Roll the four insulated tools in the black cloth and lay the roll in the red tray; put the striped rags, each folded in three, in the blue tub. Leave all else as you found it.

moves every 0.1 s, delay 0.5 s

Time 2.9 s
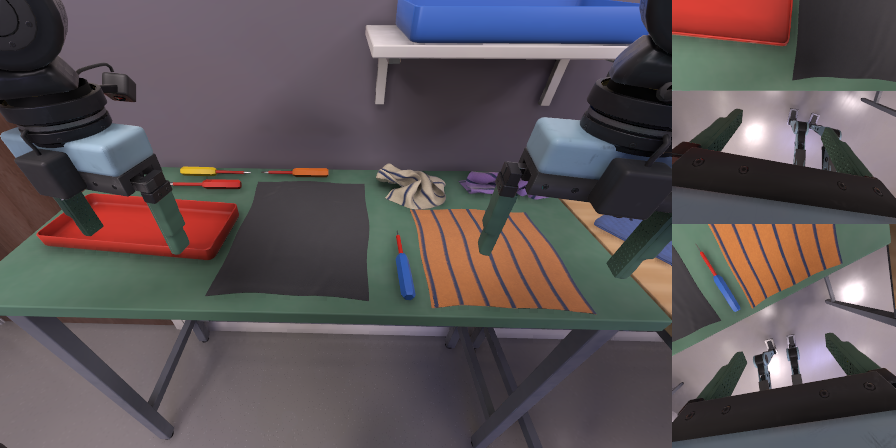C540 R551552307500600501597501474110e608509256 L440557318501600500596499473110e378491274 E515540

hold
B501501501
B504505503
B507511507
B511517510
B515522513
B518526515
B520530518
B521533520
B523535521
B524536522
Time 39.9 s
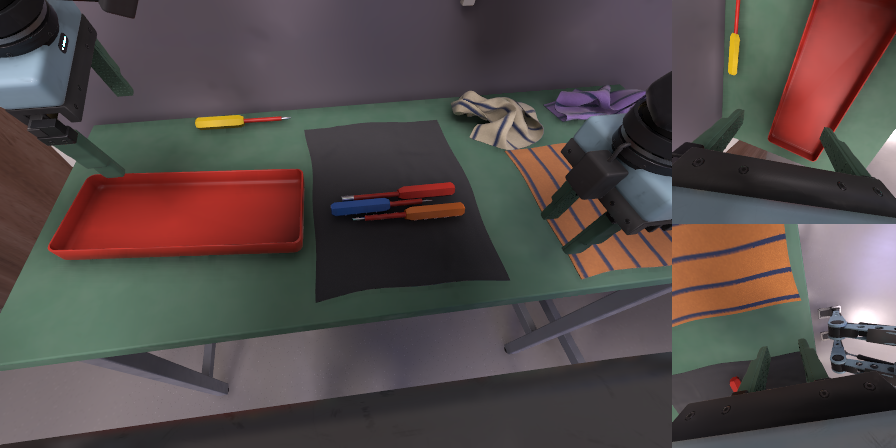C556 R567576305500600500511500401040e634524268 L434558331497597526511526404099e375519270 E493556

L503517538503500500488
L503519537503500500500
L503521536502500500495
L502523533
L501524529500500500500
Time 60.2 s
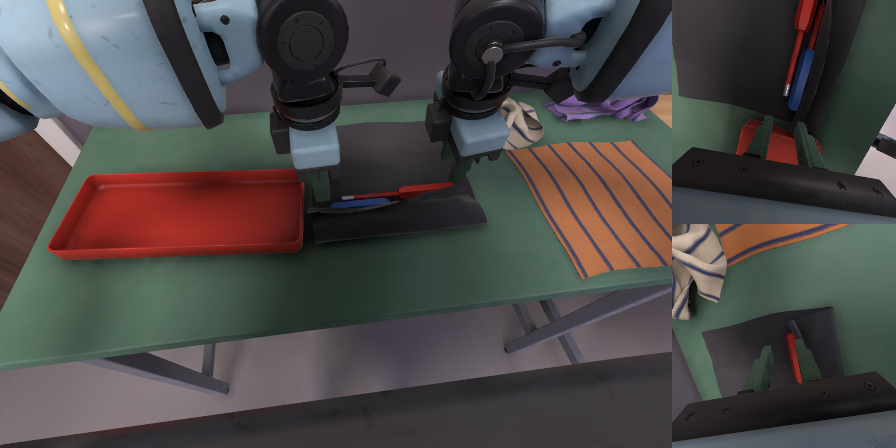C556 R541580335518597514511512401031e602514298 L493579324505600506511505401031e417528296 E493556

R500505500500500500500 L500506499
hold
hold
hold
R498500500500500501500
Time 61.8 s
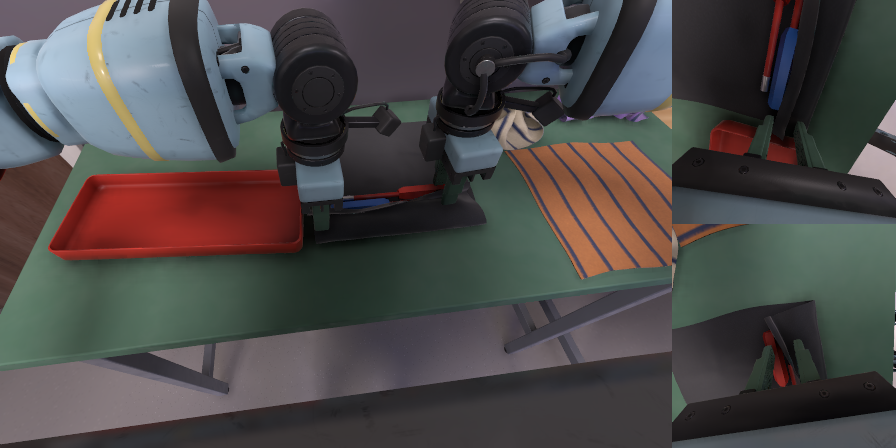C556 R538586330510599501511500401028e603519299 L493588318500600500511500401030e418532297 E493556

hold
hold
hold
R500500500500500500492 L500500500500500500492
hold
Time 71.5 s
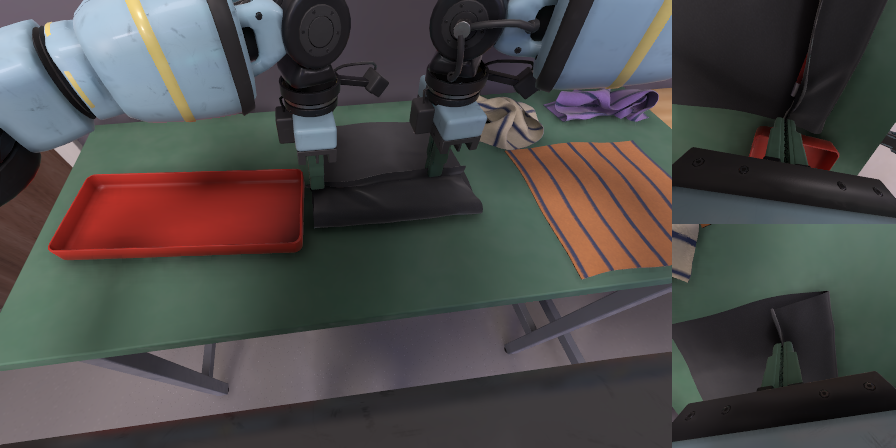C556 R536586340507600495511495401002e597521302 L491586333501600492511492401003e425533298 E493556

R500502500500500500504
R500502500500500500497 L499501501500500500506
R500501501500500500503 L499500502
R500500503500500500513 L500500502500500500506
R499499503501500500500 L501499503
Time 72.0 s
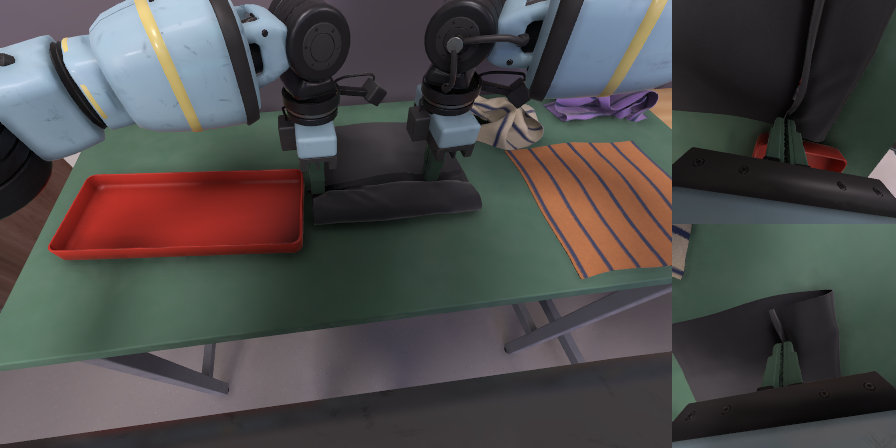C556 R536589340507600495511495401002e597522303 L491590334501600492511492401003e425535298 E493556

R499498503502500500505 L501498503501500500506
R499495504505500500500 L501495504504500500500
R499492504507500500500 L501492504506500499500
R500490502509500499500 L501489503508500497500
R500488501510500498503 L501487502509500495503
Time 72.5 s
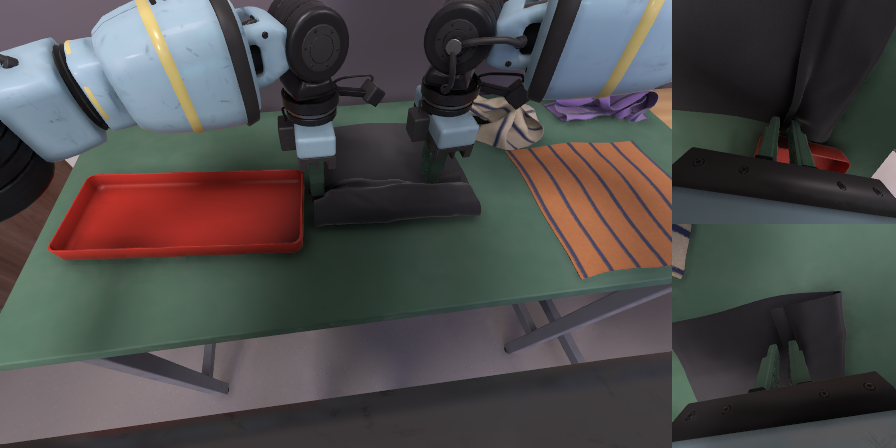C556 R536590341507600496511495401015e596522303 L491590335501600492511492401014e426535298 E493556

R500488501510500498500 L502487502510501494500
R499488501510500498500 L502488502510501495500
R500491501508500498500 L502490501508500496500
R500494501505500499500 L501493501505500497500
R500497500503500499500 L500496501
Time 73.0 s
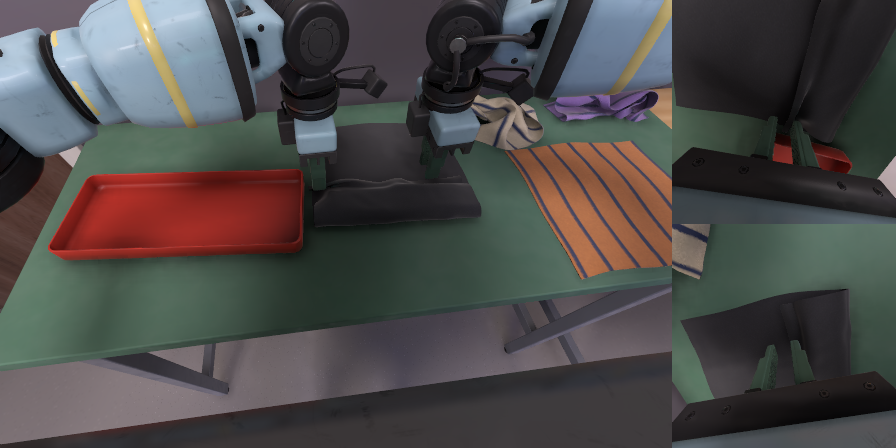C556 R535587343508600506511505401020e597520302 L492587336503600500511499401020e424533298 E493556

hold
R500500500500500500500 L500500500500500500500
hold
hold
B493500500
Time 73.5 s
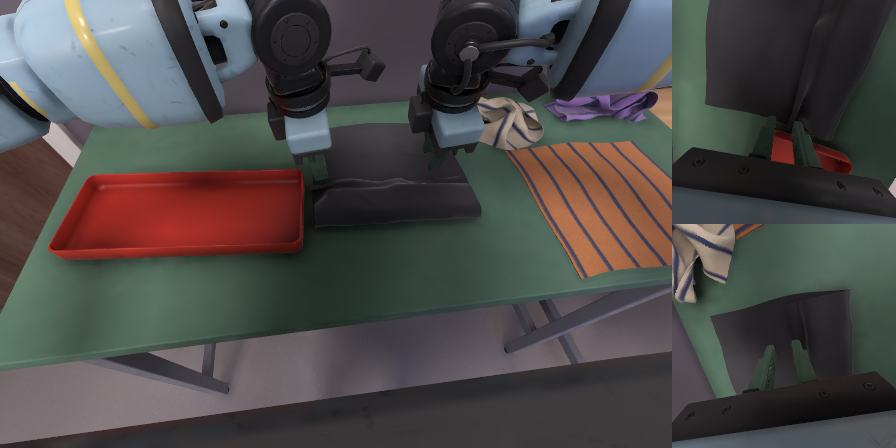C556 R535581343511597521511520403023e599516301 L493581337512598515511513402023e417531296 E493556

B479499500
B468499500
B467499500
B478499500
hold
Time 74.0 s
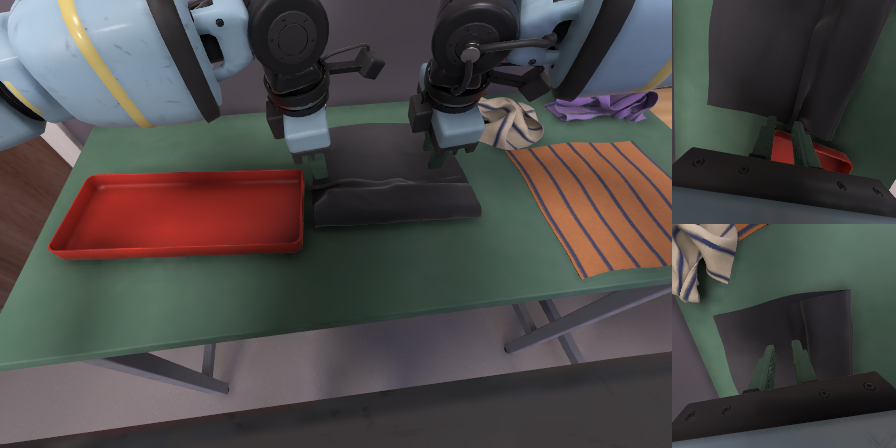C556 R535581343512597522511521403023e599516300 L493581337512598515511514402023e416531296 E493556

hold
hold
hold
hold
hold
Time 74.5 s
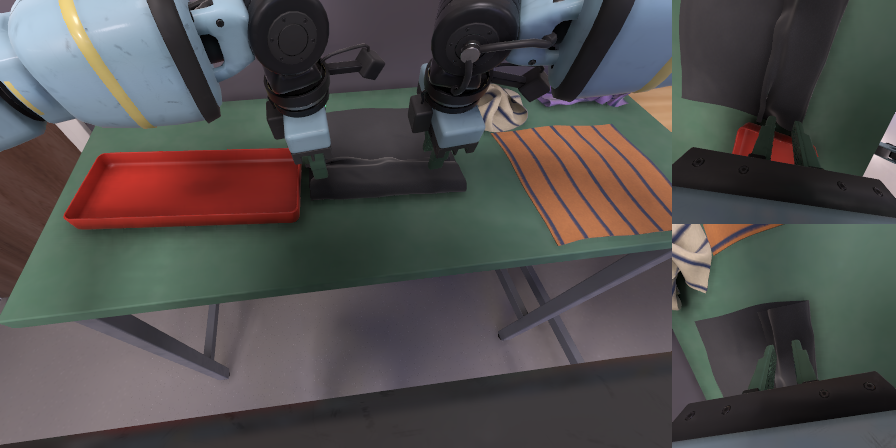C556 R535580344511597523511521403023e599516302 L493580338512598516511514402023e416531298 E493556

hold
hold
hold
R500500502501498499500 L500500502501497500500
R500500505501494499500 L500500505501494499500
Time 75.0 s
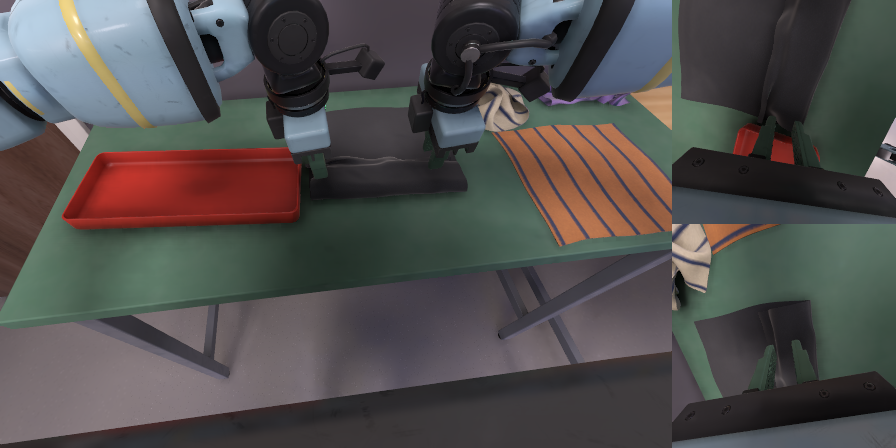C556 R535581343512597522511521403023e599516301 L493581337512598515511514402023e416531296 E493556

R500500508502490498500 L500500509502490498500
R501499510503487497500 L500500511503487497500
R501499511503485496500 L500499512504485497500
R500500512503485496500 L499499513504484498500
R500500513503485497500 L499500514504483498500
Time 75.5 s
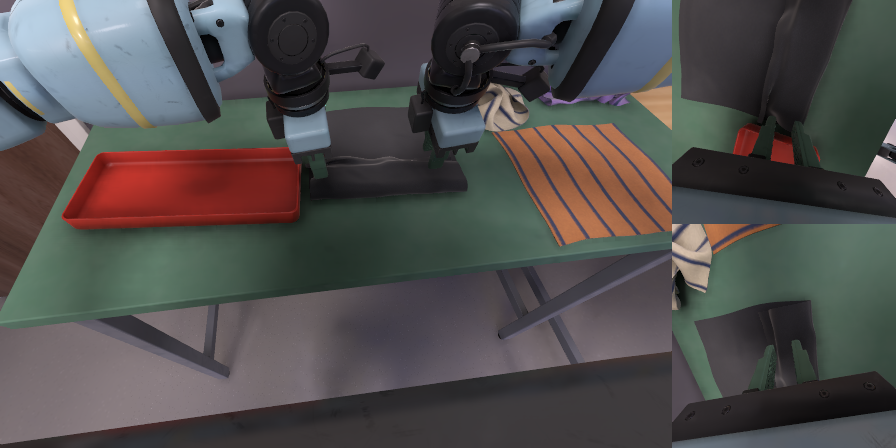C556 R535581344512597523513521403023e599516301 L493581337512598516512514402023e416531296 E493556

R501499513503485497500 L500500514504483497500
R501499513503484497500 L500499513505484497500
R500500512504484496500 L500499513505484497500e505496501
R500500512504485496500 L500499513504484497500
R500499512503485497500 L499499513504484497500
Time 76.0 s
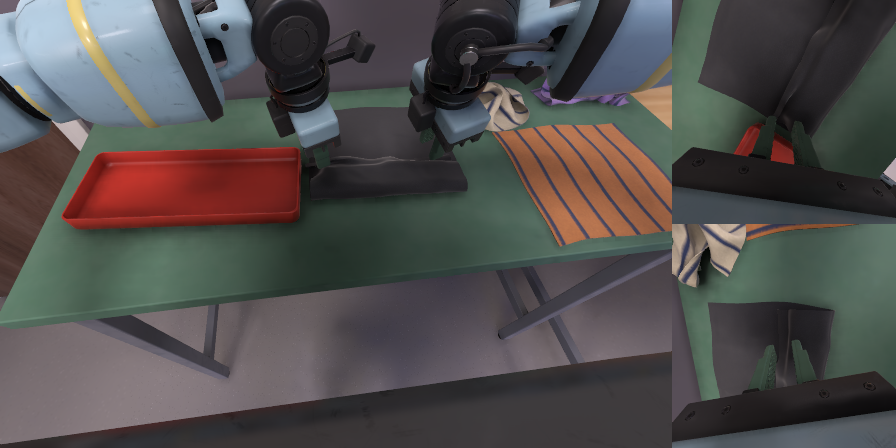C556 R536581349511595530536524410023e599516301 L493580343512596524536518409023e417531296 E493556

R501499513503484497500 L499500513504484497500
R501499513504484496500e502497498 L500500514504484497500
R500500513503484496500e501498499 L500500514504484498500
R500500514503484496500 L499500513504485498500
R500501515503484496500 L499500514504485497500
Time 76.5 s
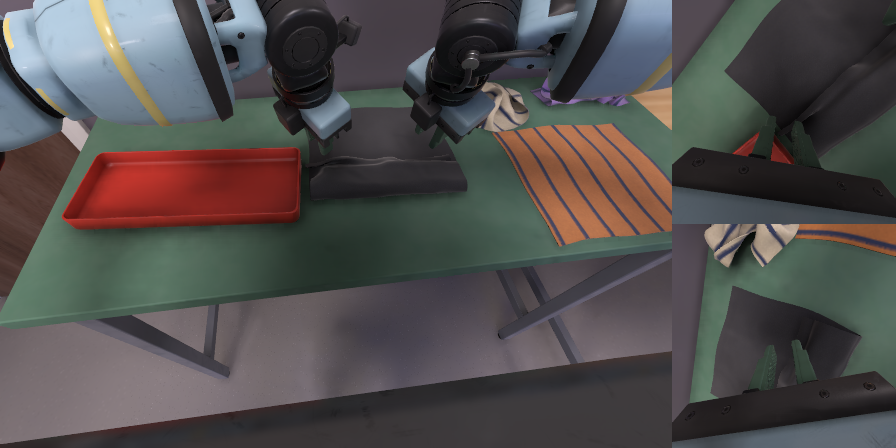C556 R536581356508592539562526426023e600517300 L493580351508594534563521426023e420531297 E493556

R500501516503484496500 L499502516503484496500
R499502517503484496500 L499502517503484496500
R499503518503485495500 L499503517504485496500
R499504520502485494500 L498504519504485495500
R498505522502484494500 L497505522503485494500
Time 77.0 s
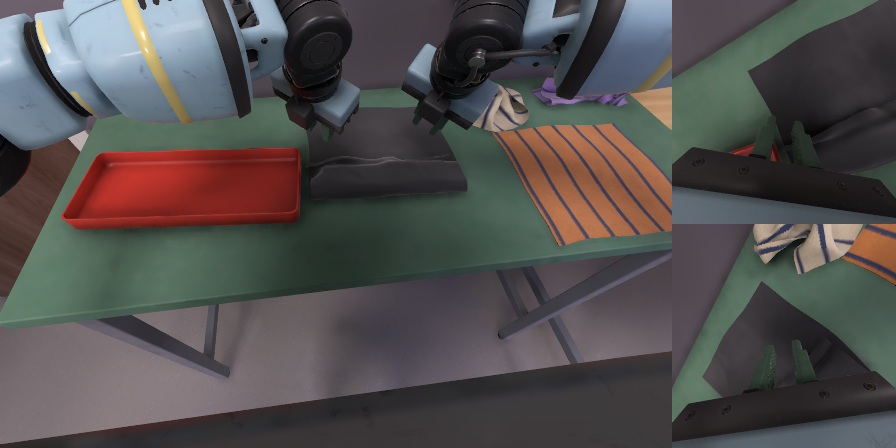C556 R536580363502589545583524450023e601518300 L493580358502591542583522449023e424531298 E493556

R497507525502484494500 L497507525503485494500
R497509527501485493500 L497510526503485493500e518506501
R497509528501486492500 L496511527502485493500
R496509526502487492500 L496509526502487493500
R497506521502490494500 L498507520502490494500
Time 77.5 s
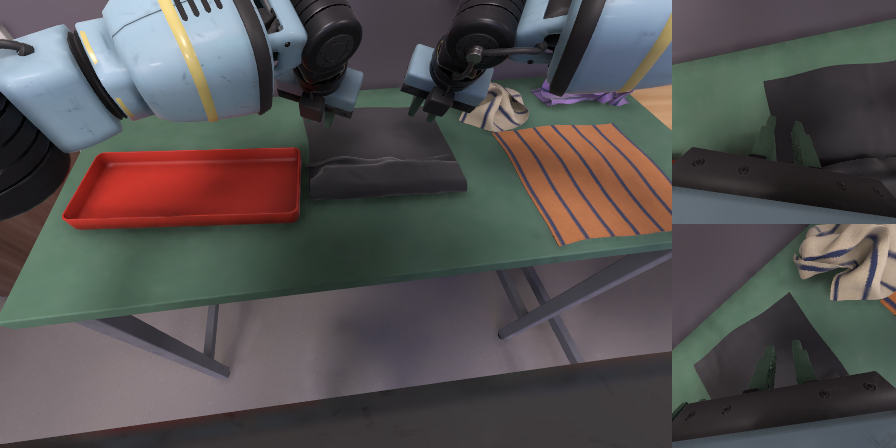C556 R536582373496587549596517477023e599520301 L492582368496588547596516477023e431534298 E493556

R498504514501493496500e489502504 L498505513502493496500
R499501506e494499502 L499502507
R500500502e498498500
R501500500500500500500
hold
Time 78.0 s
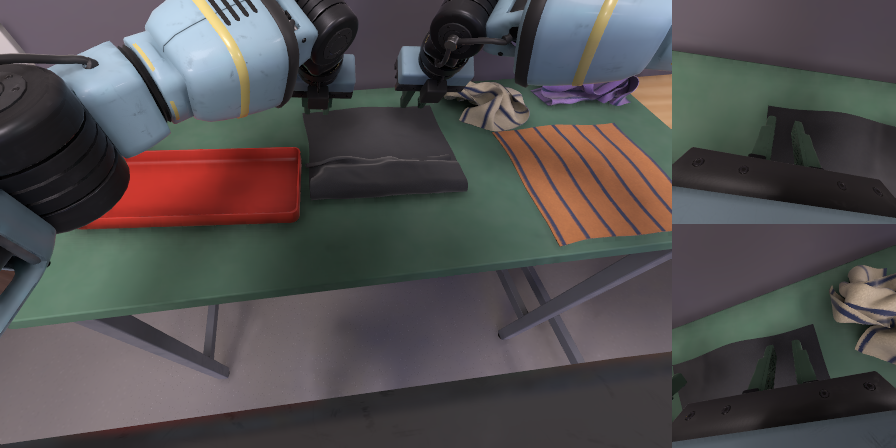C556 R535586387494587549600504505023e591524306 L491586382494587548600504505023e442537298 E493556

hold
R500501501 L500501501
R501503502 L500503502
R501505504 L500505504
R501505505 L500506505
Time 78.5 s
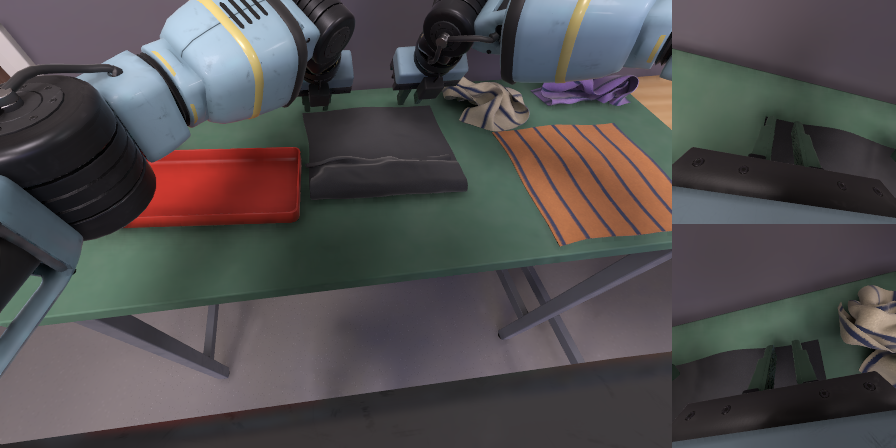C556 R534587391494587550599500511023e588524307 L490587386494587549599500511023e445539298 E493556

R501504504 L501505504
R501504502 L500503503
R500503501 L500502501
R500503501 L500502500
R500503500 L500503500
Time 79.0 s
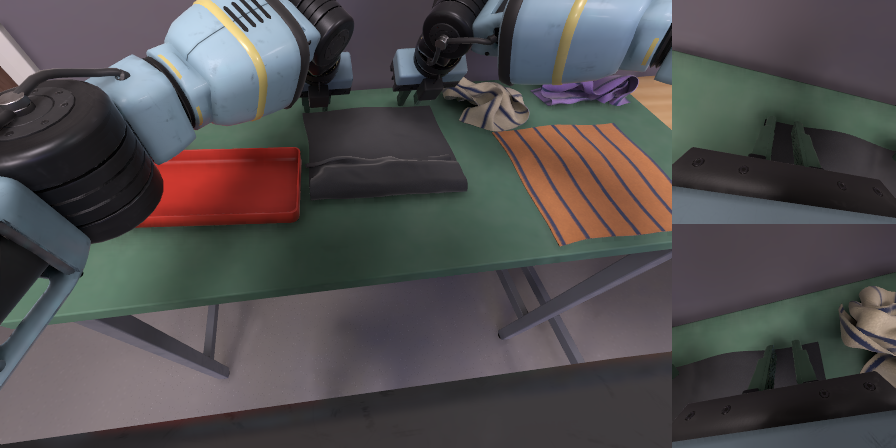C556 R534589392494587550599500511023e587525307 L490589387494587550599500511023e447539298 E493556

R500503500 L500503500
R500502500 L500504500
R500503500
hold
hold
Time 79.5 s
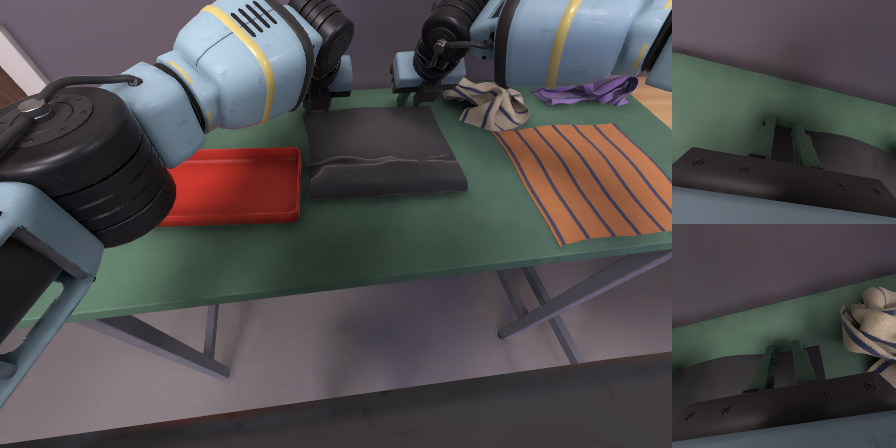C556 R535590393494587550599500511023e587526308 L490590388494587550599500511023e449540297 E493556

R499502500499500500497 L501503501499500500497
R498501500499500500493 L502502501499500500493
R498501500
R498501500500500500496 L501502500500499500496
R497501500 L502502500
R497501500500500500494 L503502500500500500494
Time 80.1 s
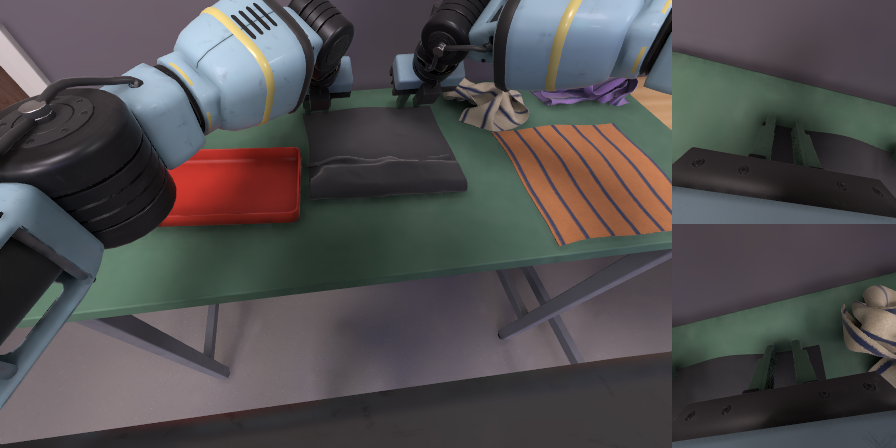C556 R535591393494586550599500511023e587527308 L490590388495586550599500511023e449541298 E493556

R496501500500500500494 L504502501500501500494
R497501500500500500495 L503502501500500500495
hold
hold
hold
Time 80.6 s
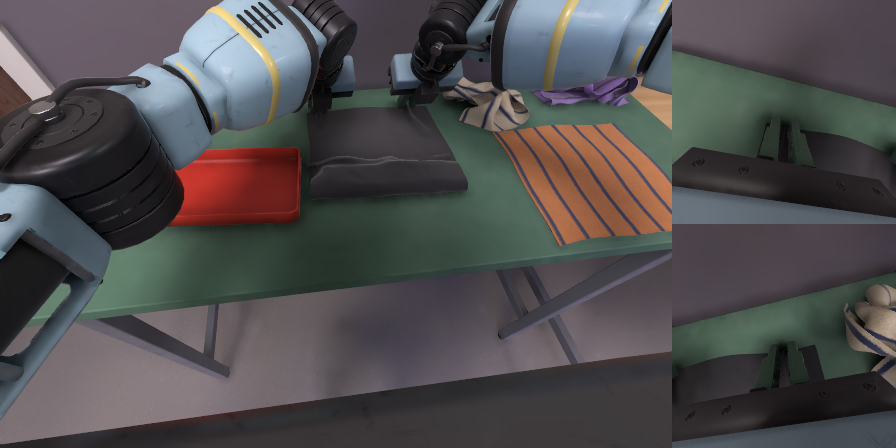C556 R534591393494587550599500511007e586527308 L491590388494587550599500512006e451541297 E493556

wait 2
R500496499502500500500 L502496499502500500500
R500490496504500501500 L502490496504500501500
R501481491508500501500 L501481492508500501500
R502475486511500501500 L502475486511500501500e464485504
R503473482511500501500 L502473482512500502500
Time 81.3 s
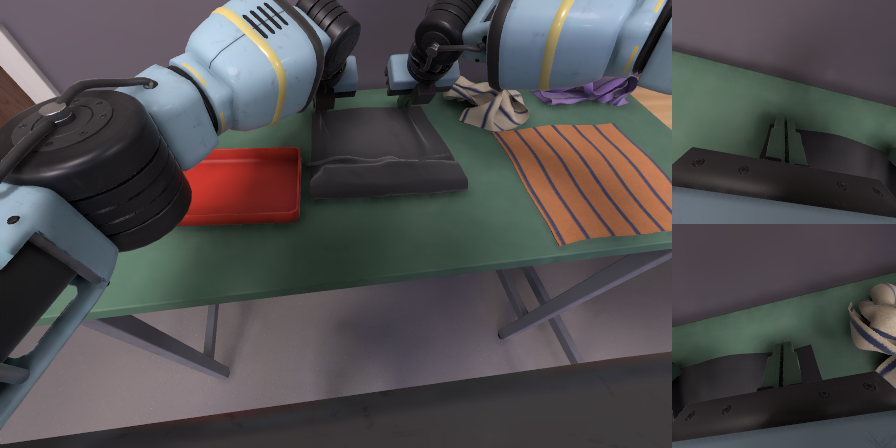C556 R533591392494587550599500511002e585527308 L492590389494586550599500511002e453541297 E493556

R503474479510500502500 L502474479511500502500
R503476478510500502500 L503476478510500501500
R503477476509500501500 L503477477509500501500
R503480474507500500500 L504478475507500501500
R503481473505500501500 L504480473505500501500e490485498
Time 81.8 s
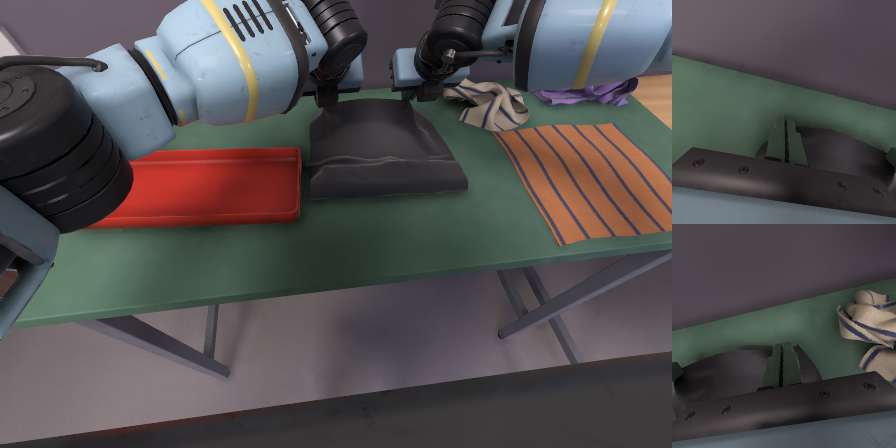C556 R533582388493579561599500511002e592522305 L493582383493579561599500511002e441537298 E493556

R503483472503500501500 L504482472503500501500e493485498
R504484471502500500500 L504484471502500500500e494486498
R504486470 L504486470
R504489469 L504488469
R504492468498500500500e510490488 L505491469498500500500
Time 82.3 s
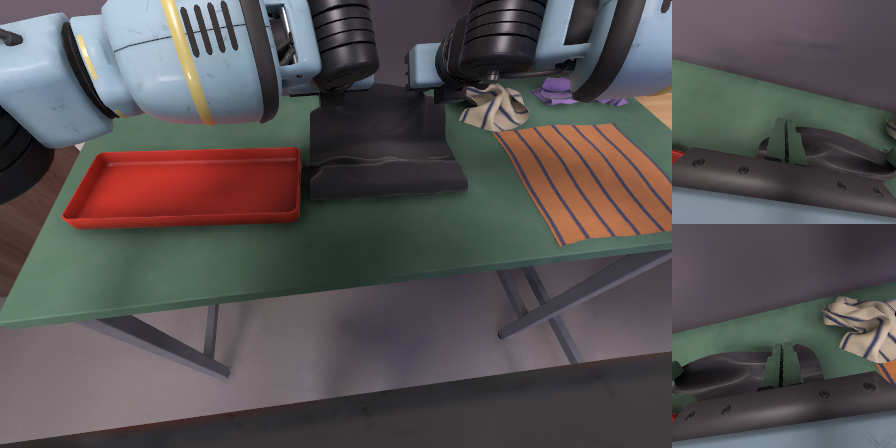C556 R534570374492568573599500512002e604517298 L495569370492568573599500511002e430530298 E493556

R504495467496500499500e509491489 L504495468496500500500
R504498467495500499500e509498491 L504498467494499500500
R504501467493500499500e510507494 L504500466494499499500
R504504467492500499500 L505503467493500499500
R504507467491500499500 L505507468491500499500
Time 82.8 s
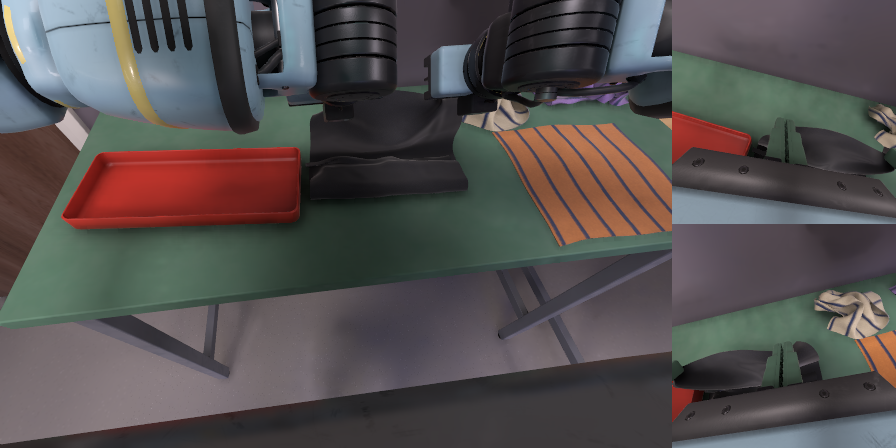C556 R536562358491566575599500512002e612513291 L496562353492566575599500511002e425523297 E493556

R504511469490501499500 L505512469489500499500
R504515470489501498500 L504515470489500499500e503506502
R503518472489500498500 L504519472489500499500e501509502
R503520474489500499500e502503499 L504521474489500498500e501512502
R503524478490500499500e502504501 L503524478490500498500e501514502
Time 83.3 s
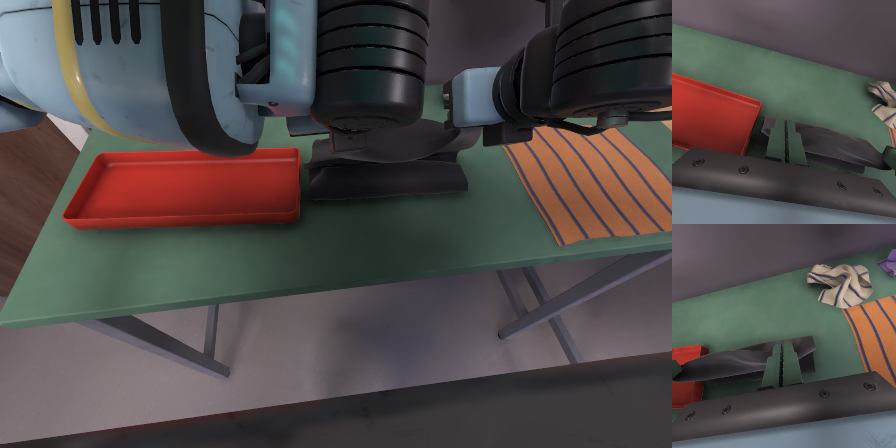C556 R538562340492574567599500512002e617513286 L498562335492574567599500511002e425521296 E493556

R502525482491500499500e500505503 L502525482491500499500
R502521487493500499500 L501522487493500499500
R501513491496500500500 L501513491496500499500
R501507495498500500500 L501506496498500500500
L501502499
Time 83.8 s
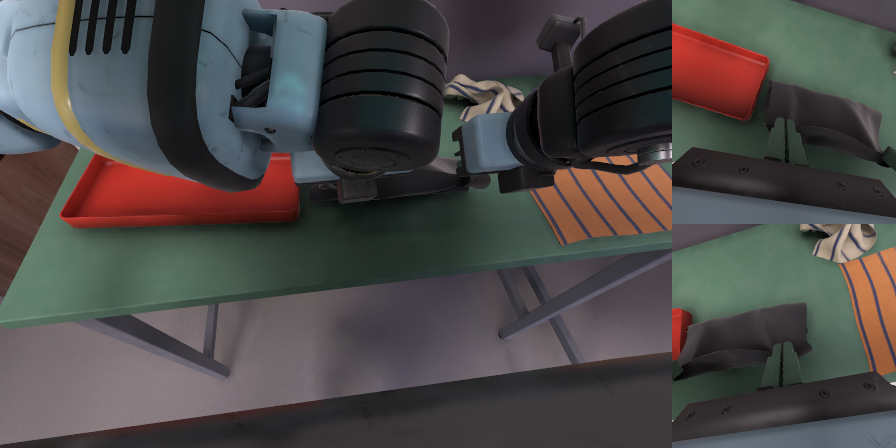C556 R540570325494586551599500511002e619514285 L500571320494586551599500511002e426526297 E493556

L500501500
hold
hold
hold
R500502500 L500502499
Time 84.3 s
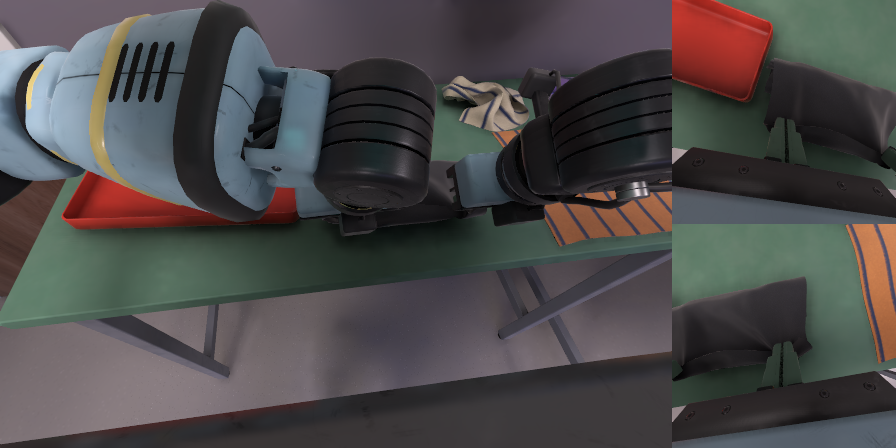C556 R541579319495590544599500511002e619517286 L500579315495590544599500511002e426531298 E493556

R500504499 L500504498
R500508497499500500500 L501508497
R500511496 L501511496
R500513496499500500500 L500513496
R500513496 L500513497
R500512498 L499513498
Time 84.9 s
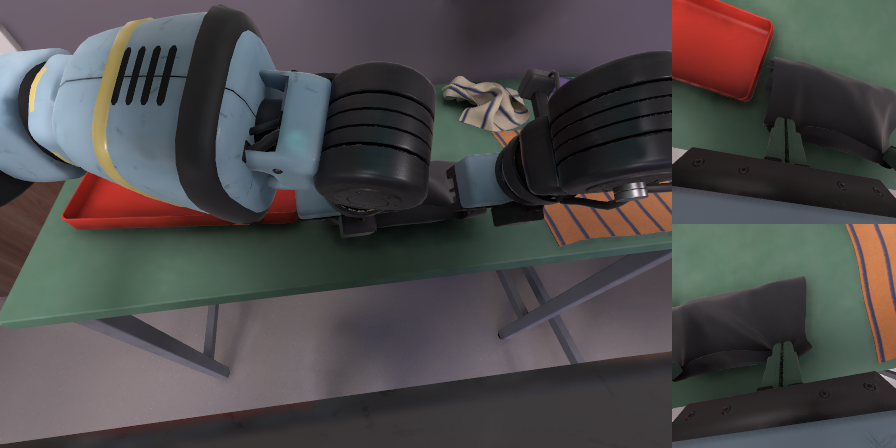C556 R541580319495590544599500511002e619517286 L500580315495590543599500511002e426532298 E493556

R501512499 L499512499
R501510500 L499509500
R500507500 L500506500
L500503500
hold
